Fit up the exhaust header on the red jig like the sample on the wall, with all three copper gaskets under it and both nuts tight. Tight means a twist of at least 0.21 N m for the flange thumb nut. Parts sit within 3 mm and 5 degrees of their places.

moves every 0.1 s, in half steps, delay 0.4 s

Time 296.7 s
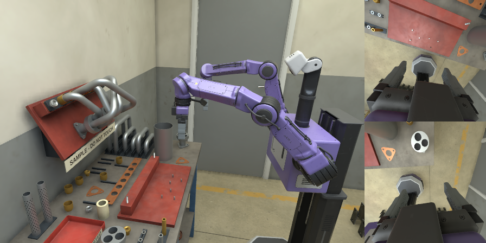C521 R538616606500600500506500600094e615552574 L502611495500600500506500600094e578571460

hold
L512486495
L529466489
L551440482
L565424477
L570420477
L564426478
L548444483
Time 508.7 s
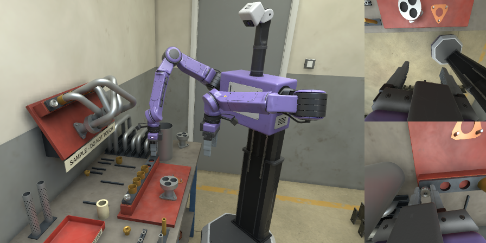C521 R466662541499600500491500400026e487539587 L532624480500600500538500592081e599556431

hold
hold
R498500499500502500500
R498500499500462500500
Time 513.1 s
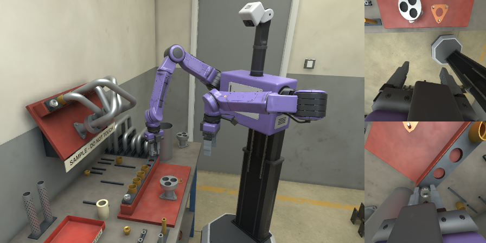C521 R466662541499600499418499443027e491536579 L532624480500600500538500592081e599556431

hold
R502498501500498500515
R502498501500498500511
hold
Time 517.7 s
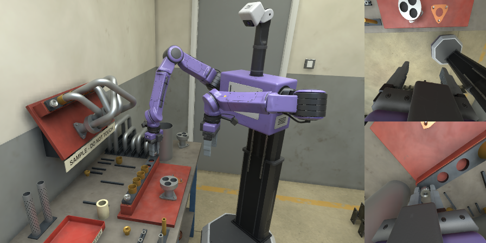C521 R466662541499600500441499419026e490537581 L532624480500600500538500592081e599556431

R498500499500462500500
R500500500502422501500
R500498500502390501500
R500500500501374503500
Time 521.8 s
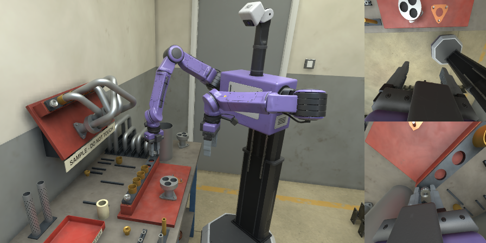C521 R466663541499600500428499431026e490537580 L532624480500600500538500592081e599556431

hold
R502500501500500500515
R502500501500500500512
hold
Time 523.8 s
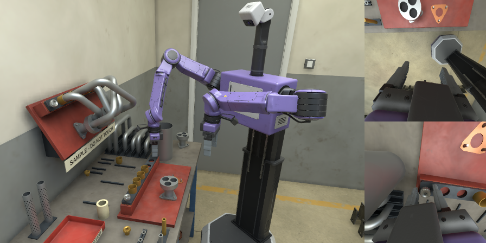C521 R466662541499600500525500403038e485543592 L532624480500600500538500592081e599556431

R500500500500408500500e493526528
hold
R500500500500478500500
R500500500500494500476
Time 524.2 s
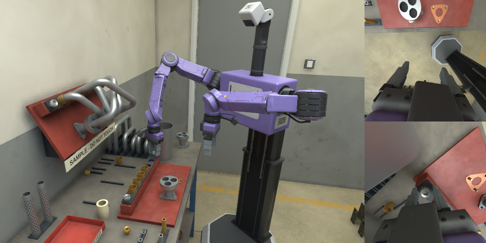C521 R466663541499600500583501444038e483549599 L532624480500600500538500592081e599556431

hold
R500500500500500500500
hold
R503500499500506500500
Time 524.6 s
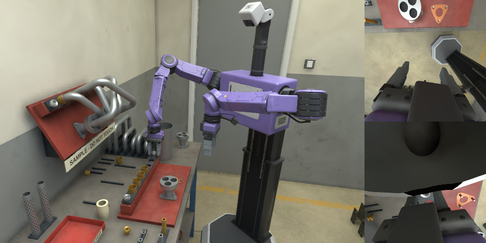C521 R466663541499600500598501480038e482552603 L532624480500600500538500592081e599556431

R503500499500540500500
R503500499498578499500
R503500499498610499500
R503500499498624499500e508472468
R503500499498632499500
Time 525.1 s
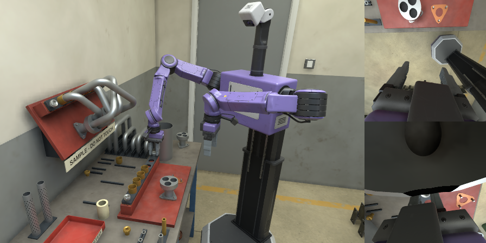C521 R466663541499600500598501481027e482552603 L532624480500600500538500592081e599556431

R503500499498634499500
R502500501498634499500
R502500501498634499500
R502500501496634498500
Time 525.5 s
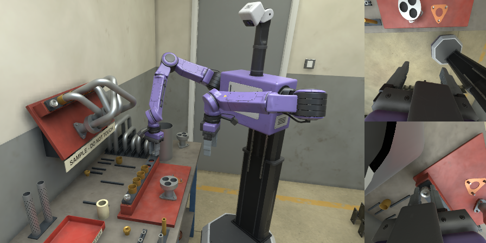C521 R466663541498600500583501444027e483548599 L532624480500600500538500592081e599556431

R502500501496634498500
R502500501496634498500
R502500501498634499500
R502500501498634499500
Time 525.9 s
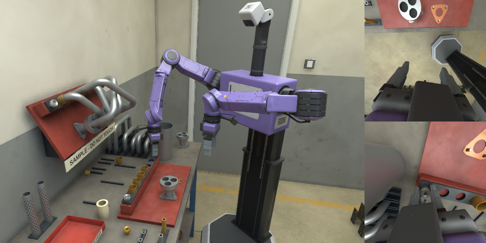C521 R466663541499600500518500402027e485543592 L532624480500600500538500592081e599556431

R502500501498626499515
R502500501498594499512e516488468
hold
R500498500500524500500
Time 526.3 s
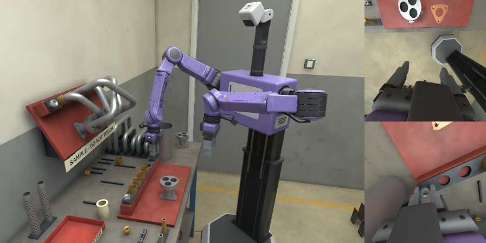C521 R466663541499600499449499414026e488538584 L532624480500600500538500592081e599556431

R498500499500502500500
R500500500502462501500
R500500500502422501500
R500500500502390501500
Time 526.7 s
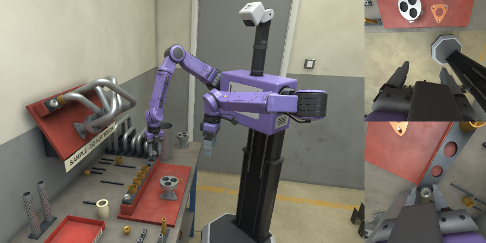C521 R466663541499600499411499455038e491536578 L533624480500600500538500592081e599556431

R500500500502376501500
R500500500502370501500
R500500500502368501500
R498498499502368501500
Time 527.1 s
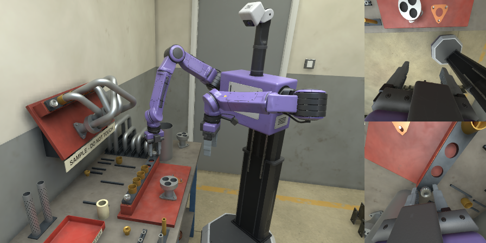C521 R466663541499600499414499449038e490536579 L532624480500600500538500592081e599556431

R498498499499368502500
R499500502499368502500e481538556
R499500502499368502500
R499500502502368501500
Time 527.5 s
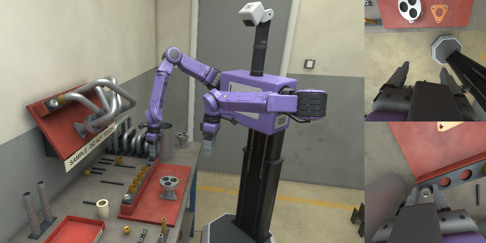C521 R466663541499600500463500407038e487540587 L532624480500600500538500592081e599556431

R500500500502368501500
R500500500502368501500
R500500500502374501500e491534536
R500500500502408501500
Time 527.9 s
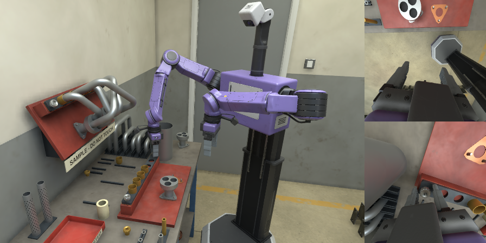C521 R466663541499600500542500409038e484546595 L532624480500600500538500592081e599556431

R500500500500446500500
hold
R500498500500494500476
hold
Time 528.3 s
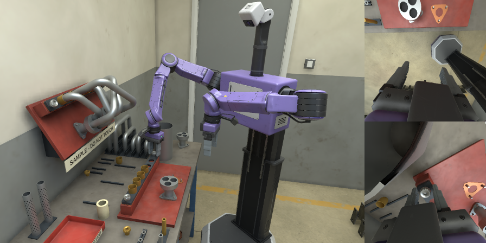C521 R466663541499600500591501459038e482551601 L532624480500600500538500592081e599556431

R500500500
hold
R503500499500506500500
R503500499498540499500
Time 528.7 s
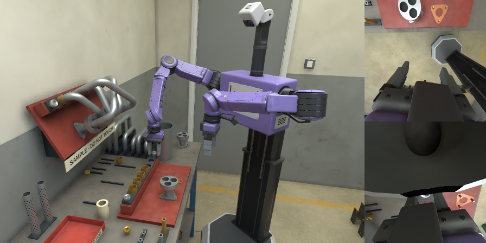C521 R466663541499600500598501481030e482553603 L532624480500600500538500592081e599556431

R503500499498578499500
R503500499498610499500
R503500499498626499500e508470468
R503500499498632499500
R503500499498632499500
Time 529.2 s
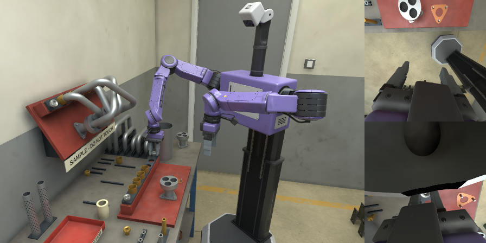C521 R466663541499600500598501479027e482552602 L532624480500600500538500592081e599556431

R502500501498632499500
R502500501499634497500
R502500501499634497500e516470454
R502500501499634497500
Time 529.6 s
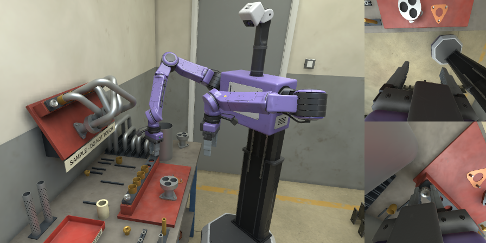C521 R466663541499600499566500424027e483548598 L532624480500600500538500592081e599556431

R502500501498634499500
R502500501498634499500
R502500501498634499500
R502500501498626499500
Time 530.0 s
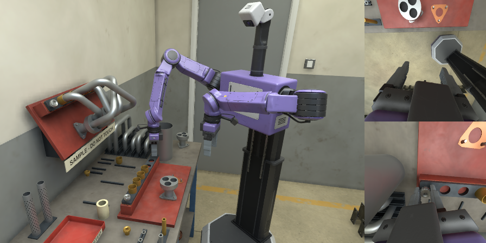C521 R466663541499600500500500400027e485542591 L532624480500600500538500592081e599556431

R502500501498592499500
R502500501500554500500
hold
hold
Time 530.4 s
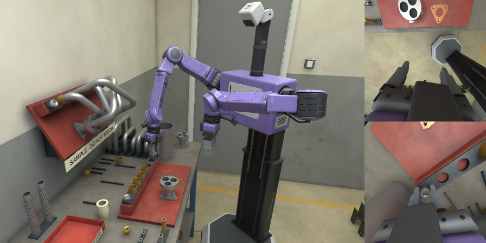C521 R466663541499600499434499425026e489538582 L532624480500600500538500592081e599556431

hold
hold
R502500501500500500514
R502500501500500500512
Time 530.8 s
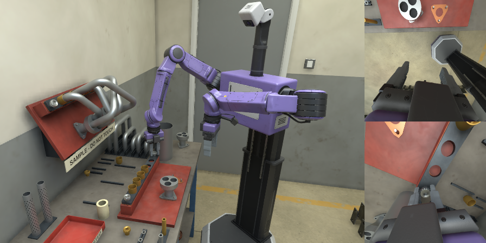C521 R466663541499600499410499457026e491536578 L532624480500600500538500592081e599556431

hold
hold
R500500500500492500500
R500500500500460500500
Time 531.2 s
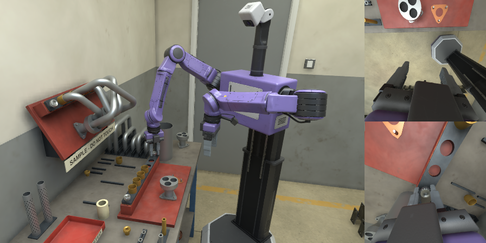C521 R466663541499600499409499458027e491536577 L532624480500600500538500592081e599556431

R500500500500420500500
R500500500502390501500
R499500502501376503500
R499498502501370503500e475528557
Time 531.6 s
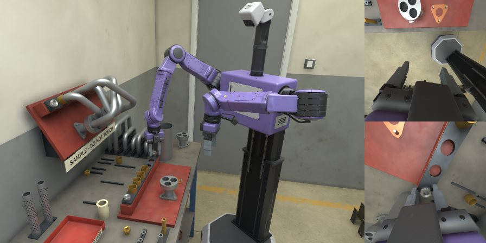C521 R466663541499600499410499457038e491536577 L532624480500600500538500592081e599556431

R500498500501368503500
R500498500502368501500
R500500500502368501500
R497500501502368501500
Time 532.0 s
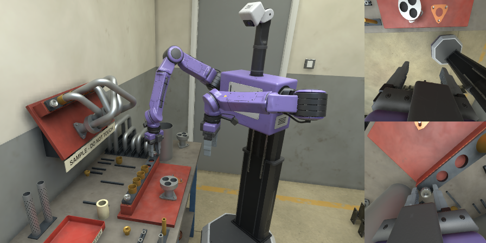C521 R466663541500600500440499420038e488538583 L532624480500600500538500592081e599556431

R497500501502368501500
R499500502502368501500
R500500500499368502500e489536544
R500500500500368500500
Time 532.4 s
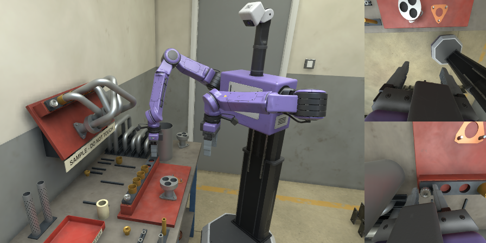C521 R466663541499600500499500400038e485543592 L532624480500600500538500592081e599556431

R500500500500376500500
R500498500502408501500
R500500500
hold
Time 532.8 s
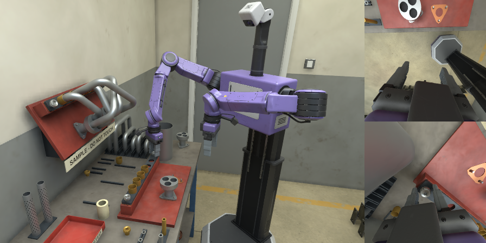C521 R466663541499600500565501424038e483548598 L532624480500600500538500592081e599556431

R500500500500492500476
hold
hold
hold
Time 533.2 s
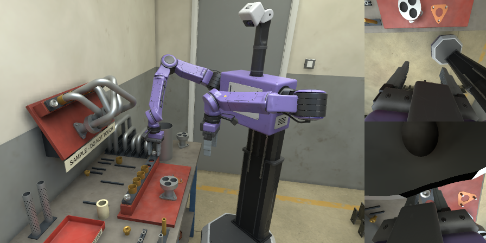C521 R466663541499600500597501478038e482552602 L532624480500600500538500592081e599556431

R503500499500508500500
R503500499498540499500e500496496
R503500499498578499500
R503500499498610499500
R503500499498626499500
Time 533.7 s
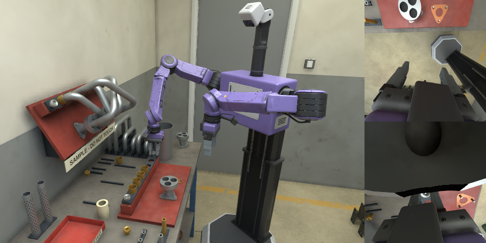C521 R466663541499600500598501481027e482552603 L532624480500600500538500592081e599556431

R503500499498632499500e509470466
R503500499498634499500
R502500501498634499500
R502500501498634499500
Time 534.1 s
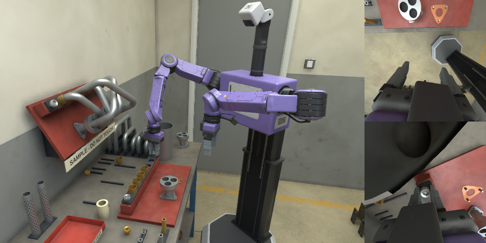C521 R466663541499600500588501452027e482551601 L532624480500600500538500592081e599556431

R502500501496634498500
R502500501496634498500
R502500501498634499500
R502500501498634499500
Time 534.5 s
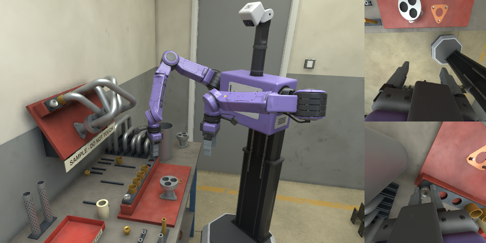C521 R466663541499600500535501406026e484546595 L532624480500600500538500592081e599556431

R502500501498634499500
R502500501498628499500
R502500501498596499500
hold
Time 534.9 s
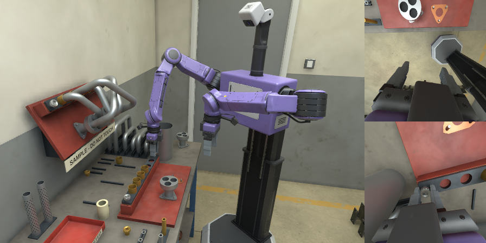C521 R466663541499600500465499406026e487540587 L532624480500600500538500592081e599556431

hold
hold
hold
hold
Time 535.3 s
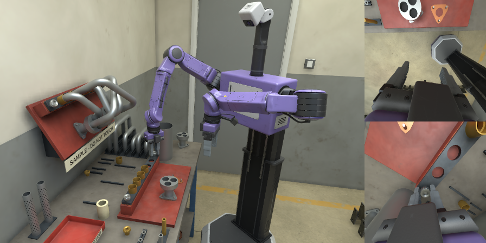C521 R466663541499600499415499448026e490537579 L532624480500600500538500592081e599556431

R502500501500500500515
R502500501500500500512
hold
hold
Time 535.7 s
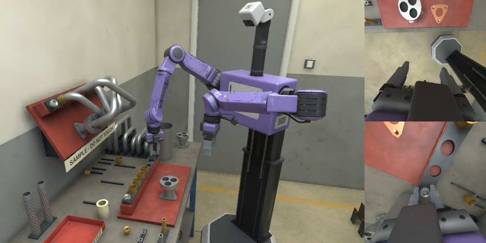C521 R466663541499600499410499457026e491536578 L532624480500600500538500592081e599556431

R500500500500494500500
R500500500500460500500e490508522
R500500500502422501500
R500500500502392501500
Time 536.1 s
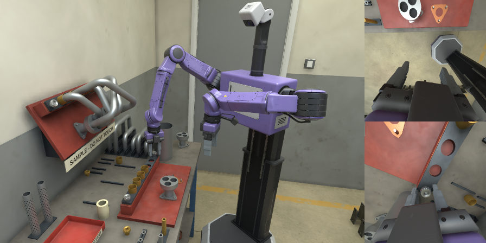C521 R466663541499600499410499457038e491536578 L532624480500600500538500592081e599556431

R500500500502376501500
R500498500502370501500
R500498500499368502500
R500498500499368502500
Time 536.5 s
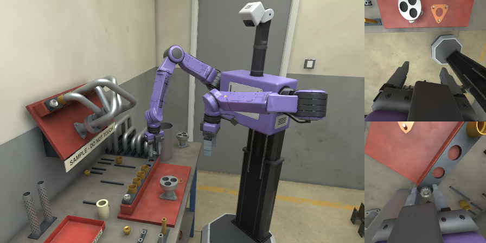C521 R466663541499600499418499443038e490537580 L533624480500600500538500592081e599556431

R500500500501368503500e479536555
R499500502502368501500
R497500501502368501500
R497500501502368501500
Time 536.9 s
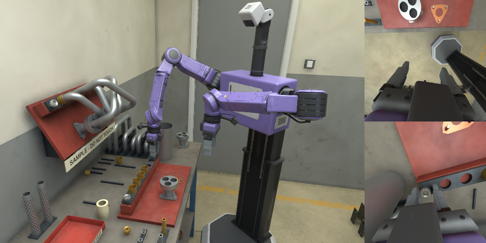C521 R466663541499600500472500404038e486541588 L532624480500600500538500592081e599556431

R498500499501368503500
R500500500501368503500
R500500500500376500500e492532535
R500500500500408500500
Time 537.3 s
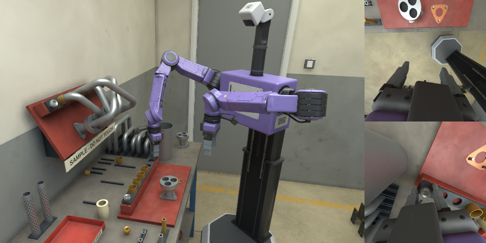C521 R466663541499600500550500414038e483547596 L532624480500600500538500592081e599556431

hold
hold
R500500500500492500476
hold
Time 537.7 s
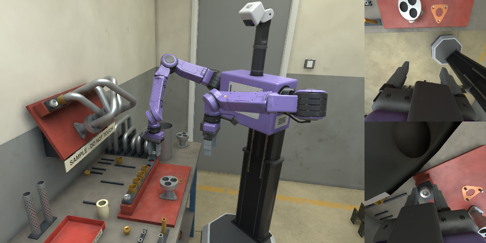C521 R466663541498600500591501459038e482551601 L532624480500600500538500592081e599556431

hold
hold
R502500501500508500500
R502500501500544500500
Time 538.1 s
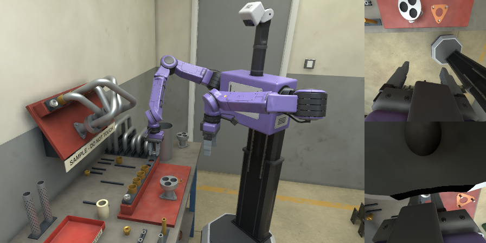C521 R466663541499600499598501481027e482553603 L532624480500600500538500592081e599556431

R502500501500584500500
R502500501498616499500e507474472
R503500499498628499500
R502500501498614499500
R502500501498590499500
R502500501498570499500
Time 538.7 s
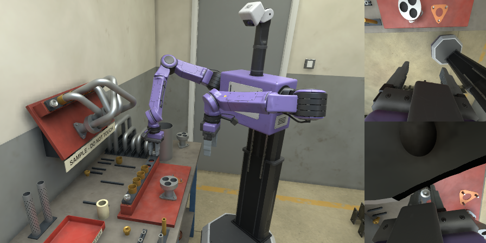C521 R466663541499600500593501464027e482552602 L532624480500600500538500592081e599556431

R502500501499560497500e505490487
R502500501499556497500
R502500501498556499500
R502500501498556499500
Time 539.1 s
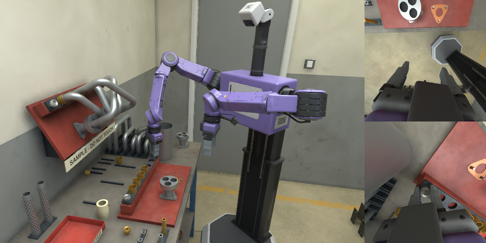C521 R466663541498600500555501417027e483547597 L532624480500600500538500592081e599556431

R502500501500556500500
R502500501498554499500
R502500501498554499500
R502500501498554499500
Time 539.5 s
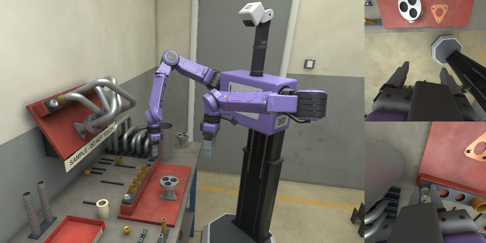C521 R466663541499600500526500403027e484545594 L532624480500600500538500592081e599556431

R502500501498554499500e506490485
R502500501498554499500
R502500501498554499500
R502500501498554499500
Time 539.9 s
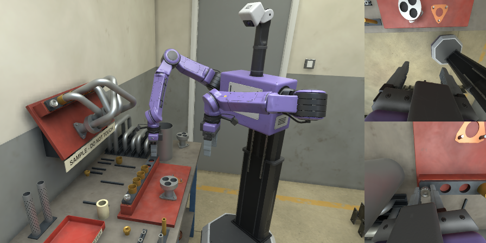C521 R466663541499600500496500400027e485543591 L532624480500600500538500592081e599556431

R502500501500554500500
R502500501500554500500
R502500501500556500500
R502500501500556500500
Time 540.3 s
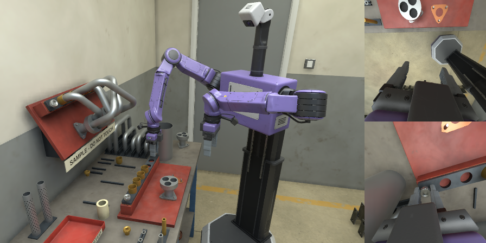C521 R466663541499600500467499406027e486541588 L532624480500600500538500592081e599556431

R502500501498556499500
R502500501498554499500
R502500501498550499500
R502500501500538500500
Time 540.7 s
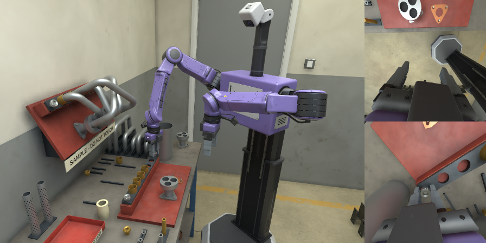C521 R466663541499600500441499419027e488539585 L532624480500600500538500592081e599556431

hold
hold
hold
hold
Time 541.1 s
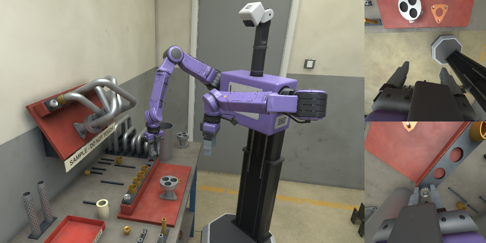C521 R466663541499600499420499440027e489538581 L532624480500600500538500592081e599556431

hold
R502498501500498500515
R502498501500498500511
hold
